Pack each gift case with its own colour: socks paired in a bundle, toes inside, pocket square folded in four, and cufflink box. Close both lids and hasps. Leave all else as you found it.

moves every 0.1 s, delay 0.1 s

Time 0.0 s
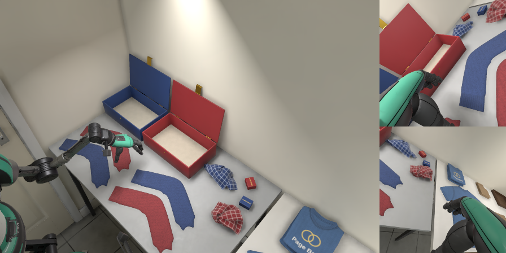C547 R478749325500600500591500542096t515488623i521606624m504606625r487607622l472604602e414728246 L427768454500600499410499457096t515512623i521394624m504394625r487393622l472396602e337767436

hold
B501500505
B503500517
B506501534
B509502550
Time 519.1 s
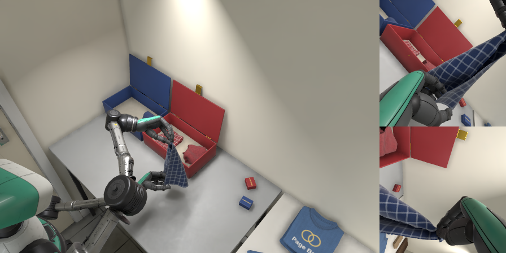C547 R479711430574537444561500579000t513541625i517552626m504548626r488547622l473549609e452686357 L475761414598518495497488401026t515474625i521432626m504432625r487432622l472430609e348779397

hold
hold
hold
hold
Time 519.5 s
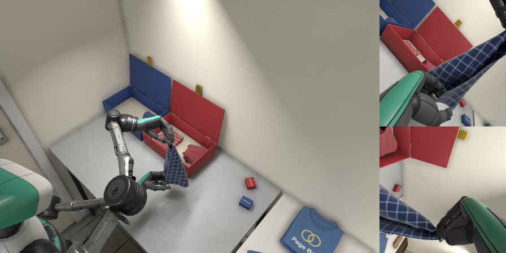C547 R479711430574537444561500579000t513541625i517552626m504548626r488547622l473549609e452686357 L475761414598518495497488401026t515474625i521432626m504432625r487432622l472430609e348779397

hold
hold
hold
hold
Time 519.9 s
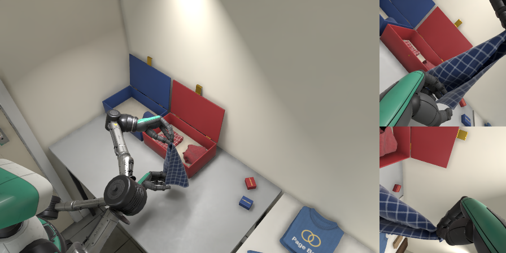C547 R479711430574537444561500579000t513541625i517552626m504548626r488547622l473549609e452686357 L475761414598518495497488401026t515474625i521432626m504432625r487432622l472430609e348779397

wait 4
L500500501t500495500i500505500m500504500r500505500l500505500
L500500502t500494500
L501500502i500506500m500504500r500505500l500506500
L501500502t500495500i500506500m500504500r500505500l500506500
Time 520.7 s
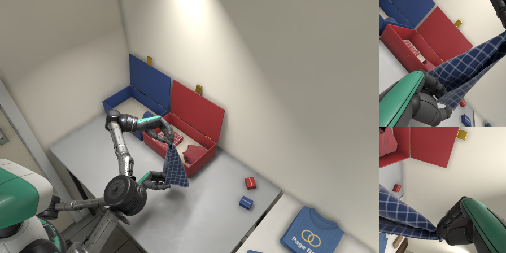C547 R479711430574537444561500579000t513541625i517552626m504548626r488547622l473549609e452686357 L475761414598518495497488401018t515469625i521437626m504436625r487437622l472434609e348779398

L501500502t500496500i500506500m500504500r500505500l500506500
Lt500495500i500506500m500505500r500505500l500506500
L500500501t500495500i500506500m500505500r500505500l500506500
Lt500495500i500506500m500505500r500505500l500506500
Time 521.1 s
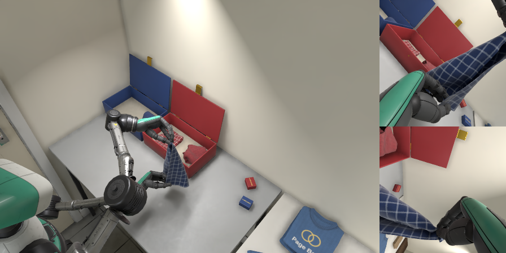C547 R479711430574537444561500579000t513541625i517552626m504548626r488547622l473549609e452686357 L475761415598518495497488401006t515464625i521444626m504441625r487443622l472442609e348779398

Lt500495500i500507499m500505500r500505500l500506500
Lt500495500i500507498m500505500r500506500l501506500
Lt500493499m500505500r500506500
Lt500493499m500505500r500505500
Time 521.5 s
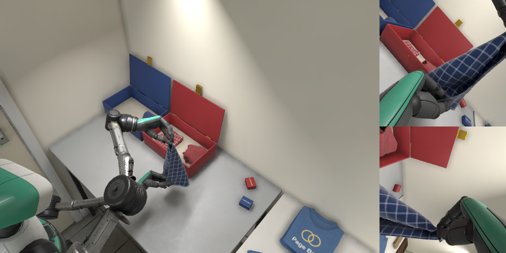C547 R479711430574537444561500579000t513541625i517552626m504548626r488547622l473549609e452686357 L475761415598518495497488401000t515461626i522448626m504447626r487449622l472449610e348779398

Lt500497498i499502499m500506499
Lt500492497i499505498m500502498
Lt501483494i499509496m500504497
Lt502476491i499513495m501505497
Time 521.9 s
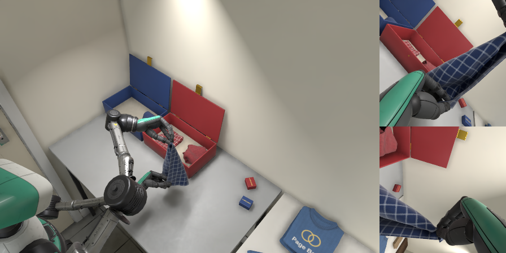C547 R479711430574537444561500579000t513541625i517552626m504548626r488547622l473549609e452686357 L475761415598518495497488401000t515461625i521448626m504449625r487453622l473451610e348779398

Lt502475490i498514495
Lt502477491
hold
hold
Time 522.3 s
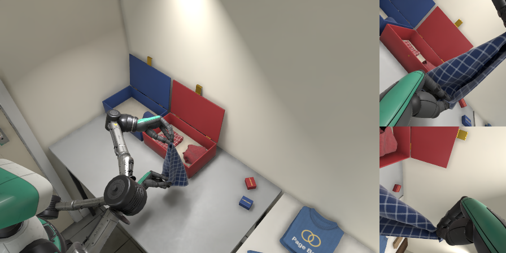C547 R479711430574537444561500579000t513541625i517552626m504548626r488547622l473549609e452686357 L475761415598518495497488401000t514458625i521448626m504450625r487453622l473451610e348779398

hold
hold
hold
hold
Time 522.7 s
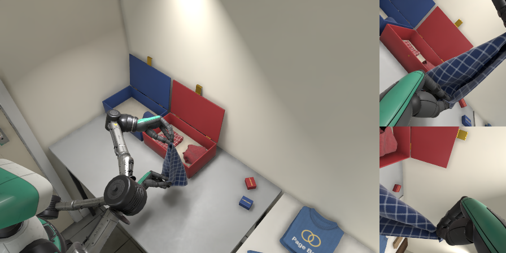C547 R479711430574537444561500579000t513541625i517552626m504548626r488547622l473549609e452686357 L475761415598518495497488401000t514458625i521448626m504450625r487453622l473451610e348779398

hold
hold
hold
hold
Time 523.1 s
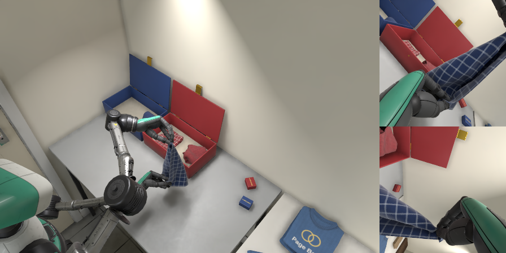C547 R479711430574537444561500579000t513541625i517552626m504548626r488547622l473549609e452686357 L475761415598518495497488401000t514458625i521448626m504450625r487453622l473451610e348779398

hold
hold
hold
hold
hold
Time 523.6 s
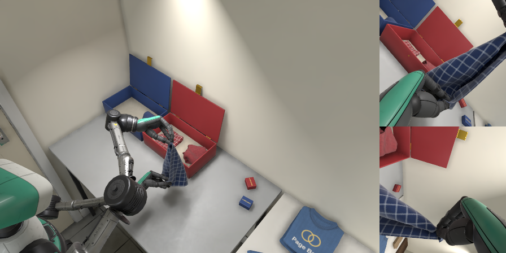C547 R479711430574537444561500579000t513541625i517552626m504548626r488547622l473549609e452686357 L475761415598518495497488401000t514458625i521448626m504450625r487453622l473451610e348779398

hold
hold
hold
hold
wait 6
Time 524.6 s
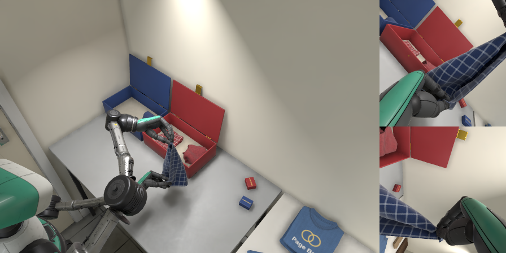C547 R479711430574537444561500579000t513541625i517552626m504548626r488547622l473549609e452686357 L475761415598518495497488401000t514458625i521448626m504450625r487453622l473451610e348779398

hold
hold
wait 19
R501500498501500501500 L498499502500501501500
R502500496502500503500 L496498504501502501500
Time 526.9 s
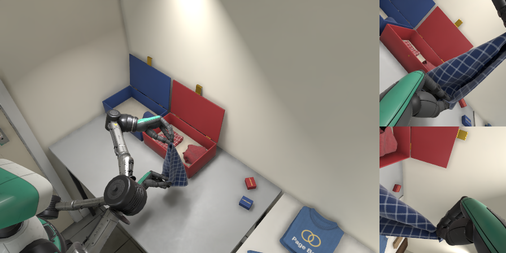C547 R479711430574537444561500579000t513541625i517552626m504548626r488547622l473549609e452686357 L475761415598518495497488401000t514458625i521448626m504450625r487453622l473451610e348779398

R502499495503501504500 L495497506501503502500
R502499494503501504500 L495496506501503502500
R503499494503501505500 L494496507501503503500
R504500493504500505500 L493497507501504503500
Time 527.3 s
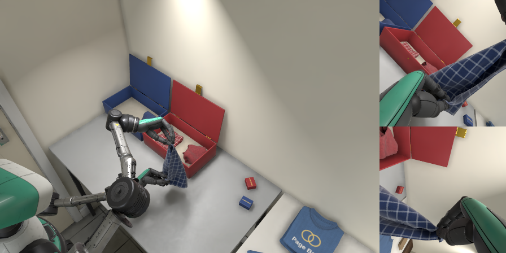C547 R479712428571543445562500579000t513541625i517552626m504548626r488547622l473549609e455686355 L473760418597521492494489401000t514458625i521448626m504450625r487453622l473451610e347778401

R504500492504500506500 L493496508502504504500
R504500492504501506500 L493495508502505504500e491492519
R504500492505501507500 L492494509502505504500e491491521
R504501492506501507500 L491495509502505504500
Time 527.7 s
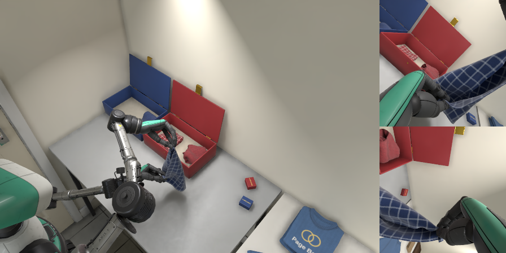C547 R481712425567552447562500578000t513541625i517552626m504548626r488547622l473549609e459686352 L470759421595526486489491401000t514458625i521448626m504450625r487453622l473451610e344776407

R504502492506501508500 L491494510502505505500
R504501491506501508500 L492493509503506506500
R504501491506501508500 L491492510503506506500
R504501491506501508500 L491492510503506506500
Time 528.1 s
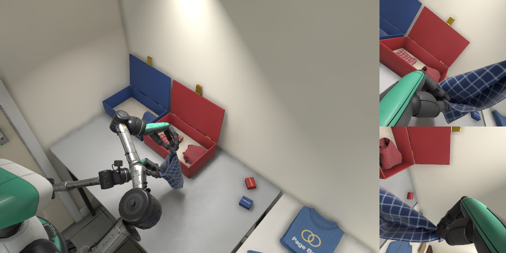C547 R482713422560563452563500578000t513541625i517552626m504548626r488547622l473549609e464686347 L467757424592534481482493402000t514458625i521448626m504449625r487453622l473451610e340773415

R503501491507501509500 L490491510504506506500
R503502491507500509500 L490491510504506507500
R503502492508500510500 L490491510504506507500
R503502493508501510500 L491490510505506508500e493480522
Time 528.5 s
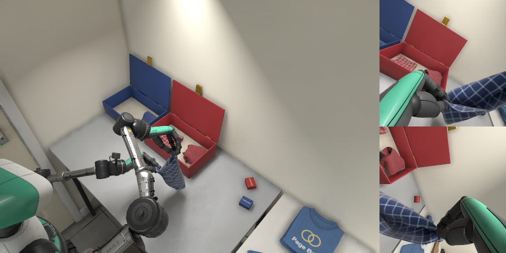C547 R483714419552575458563500578000t513541625i517552626m504548626r488547622l473549609e470688341 L463754429587543475475496403000t514458625i521448626m504449625r487453622l473451610e337767423

R502503494508501510500 L491490510505506508500
R501503494508501510500 L491489510505506508500
R499503495509500511500 L491489509505507509500
R499503495509500511500 L490488509506507509500
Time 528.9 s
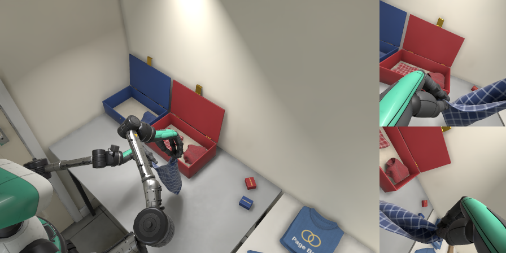C547 R484716417540585467564500577000t513541625i517552626m504548626r488547622l473549609e474690335 L459750433580553472467499406000t514458625i521448626m504449625r487453622l473451610e334760430

R499504495509500511500 L490487509507507510500
R498505496510501511500 L490486509507506510500
R498505496510501511500 L490484509507507511500
R498506496510500511500 L490484510508507511500
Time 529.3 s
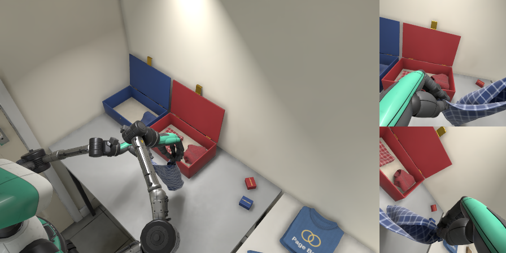C547 R482718416526594479564499577000t513541625i517552626m504548626r488547622l473549609e479694329 L454746436569566471458503409000t514458625i521448626m504450625r487453622l473451610e333752436

R498507496511500511500 L490483510509507511500
R498508496511501512500 L490482509509507511500
R498507496511501512500 L491481508509508512500
R498508497511500512500 L492482508510508512500
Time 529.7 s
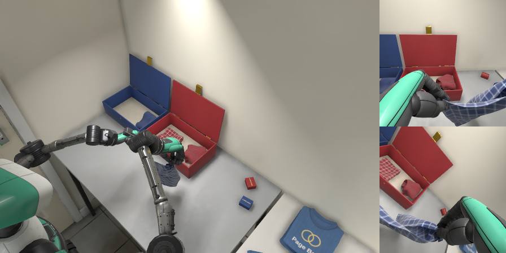C547 R481721415511599494565498576000t513541625i517552626m504548626r488547622l473549609e483700322 L450739441555579473449507414000t514458625i521448626m504450625r487453622l473451610e334744441

R498509497512500512500e507513478 L493483507510507512500
R498509497512501512500 L494483505510506512500
R498508497511501511500 L495483504510506512500
R498509498511501511500 L496483503510506512500
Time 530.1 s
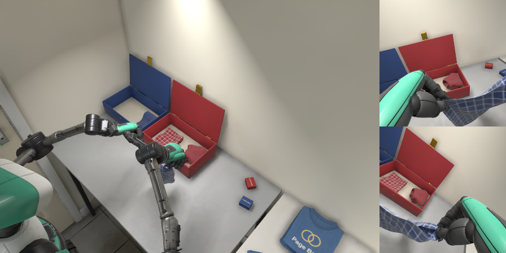C547 R480725414495599510566496575000t513541625i517552626m504548626r488547622l473549609e485705314 L447733443539590480439509421000t514458625i521448626m504450625r487453622l473451610e339735444

R498509499511501512500 L498485502510505512500
R498509499511501512500 L500486500510505512500e516477503
R498509500511502511500 L501487499511504511500
R498509500511502511500 L502487498511504511500
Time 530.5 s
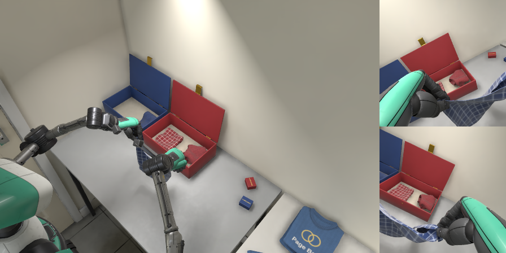C547 R478728414480595525568495573000t513541625i517552626m504548626r488547622l473549609e487712306 L445727445522597491432509427000t515458625i521448626m504450625r487453622l473451610e345727446

R497510501511502511500 L502488498511503511500
R497509501511502511500 L502488499511503510500
R496509502510503510500 L502489499511503510500
R496509502510503510500 L502490499510503510500
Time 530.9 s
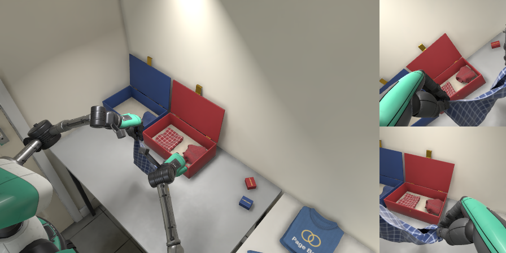C547 R477732415468586540571494570000t513541625i517552626m504548626r488547622l473549609e487717299 L446723445507600506428509432000t515458625i521448626m504450625r487453622l473451610e352719446

R495509502510503510500 L502490499510502509500
R495509502510503510500 L502490499511502509500
R494509503510503509500e498507488 L503491499511502509500
R494509504510503509500 L503492499511501509500
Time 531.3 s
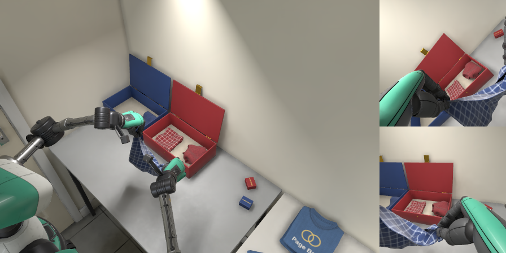C547 R475735417459575552575495566000t513541625i517553626m504548626r488547622l473549609e486722294 L446719445495598520424509436000t515458625i521448626m504450625r487453622l473451610e357713444

R494509504509503509500 L502492499511501508500
R494509504509503509500 L502492500511501507500
R495508504509504508500 L502493500510501507500
R494508504509504508500 L502494499509501508500
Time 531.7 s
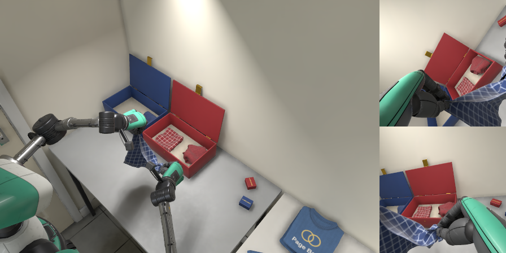C547 R472738419453562563578495563000t513541625i517553626m504548626r488547622l473549609e485725290 L447715446484592535422510438000t515458625i521448626m504450625r487453622l473451610e362708442

R494508504508503508500 L502494499509501507500
R494508504508503507500 L502494500509501507500
R495507504507503507500 L502495500509501506500
R494506504507503507500 L502496500509501506500
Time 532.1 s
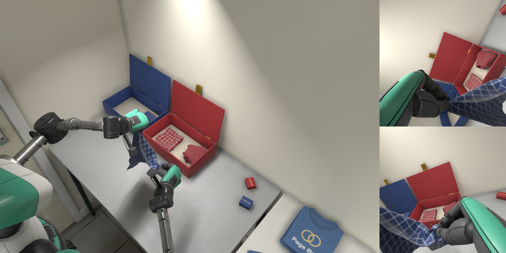C547 R470741421450549572581497558000t513541625i517553626m504548626r488547622l473549609e483730289 L447713446476585546420510441000t515458625i521448626m504450625r487453622l473451610e366704440

R495506504506503506500 L502496500508501505500
R495506503506502505500 L501496499507500505500
R495505503506502505500 L501496500507500505500
R495505503505502505500 L501498500506500504500
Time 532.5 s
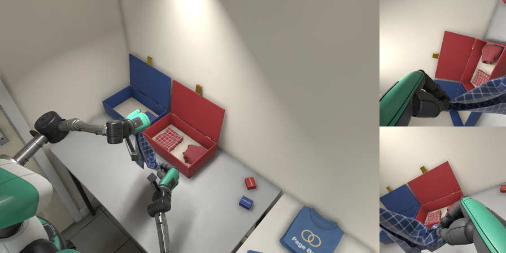C547 R468743423449539577583499556000t513541625i517553626m504548626r488547622l473549609e482735289 L448711446470578555419510442000t515458625i521448626m504450625r487453622l473451610e368701439

R496504503504502504500 L501498500505501504500
R497503502504502504500 L501498500505501503500
R498502501 L500498500503500502500
hold
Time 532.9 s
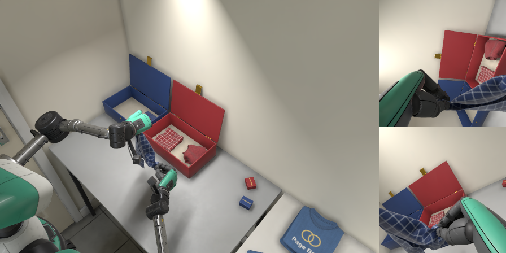C547 R466744424449531580585500553000t513541625i517553626m504548626r488547622l473549609e480741289 L448710447467572561418511444000t515458625i521448626m504450625r487453622l473451610e369700437

hold
hold
hold
hold
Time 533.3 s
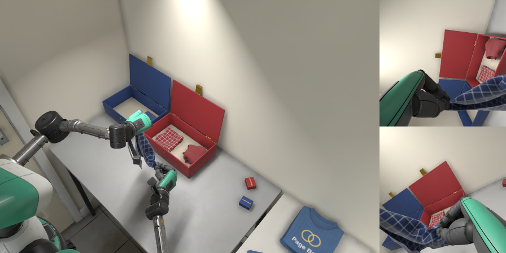C547 R466744424449531580585500553000t513541625i517553626m504548626r488547622l473549609e479742289 L448710447467572561418510443000t515458625i521448626m504450625r487453622l473451610e370699437

hold
hold
hold
hold
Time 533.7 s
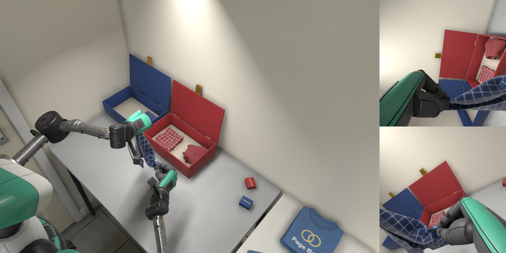C547 R466744424449531580585500553000t513541625i517553626m504548626r488547622l473549609e479742289 L448710447467572561418510443000t515458625i521448626m504450625r487453622l473451610e370699437

hold
hold
hold
hold
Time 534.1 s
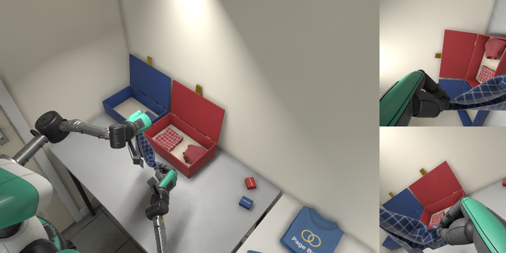C547 R466744424449531580585500553000t513541625i517553626m504548626r488547622l473549609e479742289 L448710447467572561418510443000t515458625i521448626m504450625r487453622l473451610e370699437

hold
hold
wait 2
Rt504521491i502484494m501496496r500502500l499502501
Rt503506496i503496498m500506499r499510501l498510502
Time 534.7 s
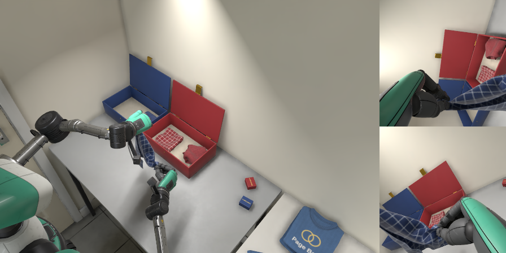C547 R466744424449531580585500553000t513541625i517553626m504548626r488547622l473549609e479742289 L448710447467572561418510443000t515458625i521448626m504450625r487453622l473451610e370699437

Rt502489500i503511500m500515500r499522502l498517501
Rt501484500i502517500m500519500r500515500l500520500
Rt501483500i502519499l501513499
Rt500491500i501510499m500508500r501505498l501507499
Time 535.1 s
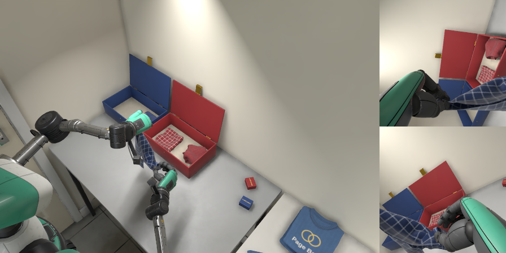C547 R466744424449531580585500553020t515529624i520564626m504564625r487565623l471568610e479742289 L448710447467572561418510443000t515458625i521448626m504450625r487453622l473451610e370699437

Rt500498500l501502499
Ri500499500
hold
hold
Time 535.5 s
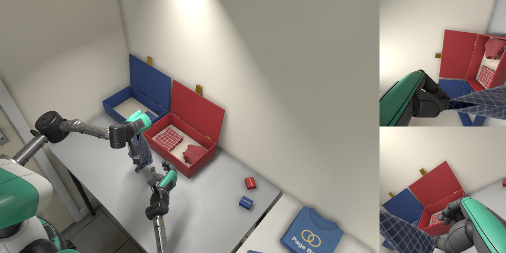C547 R466744424449531580585500553030t515524624i521570625m504569625r488570621l472572609e479742289 L448710447467572561418510443000t515458625i521448626m504450625r487453622l473451610e370699437

hold
hold
hold
hold
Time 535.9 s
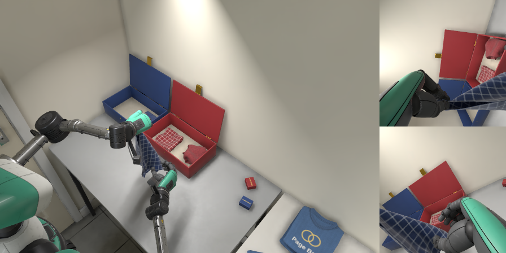C547 R466744424449531580585500553030t515524624i521569625m504569625r488570621l472572609e479742289 L448710447467572561418510443000t515458625i521448626m504450625r487453622l473451610e370699437

hold
hold
hold
hold
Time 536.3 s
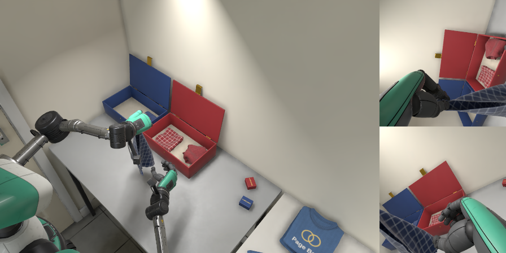C547 R466744424449531580585500553030t515524624i521569625m504569625r488570621l472572609e479742289 L448710447467572561418510443000t515458625i521448626m504450625r487453622l473451610e370699437

hold
hold
R500502499501500500500 L500500500501500501500
R500505498 L501500500502500502500
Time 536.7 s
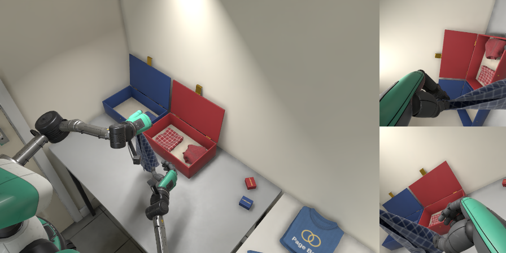C547 R466744424449531580585500553030t515524624i521569625m504569625r488570621l472572609e479742289 L448710447467572561418510443000t515458625i521448626m504450625r487453622l473451610e370699437

R500508496502500501500 L501500500503501503500
R500510495502500501500 L501499500504501503500
R500512495503500502500 L501499500504501503500
R500512495503500502500 L501499500504500504500
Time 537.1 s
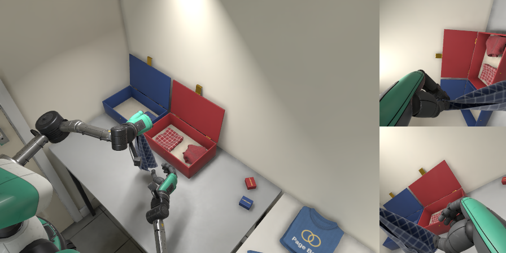C547 R466748423449528581585500553030t515524624i521569625m504569625r488570621l472572609e478744287 L448710447465567565417510445000t515458625i521448626m504450625r487453622l473451610e370699437

R500514494503500502500 L501500500505500504500e503494497
R501513494503500502500 L501500500505500504500
R501514494503500502500 L501499501505501504500
R501512494504500502500 L501499501505501504500
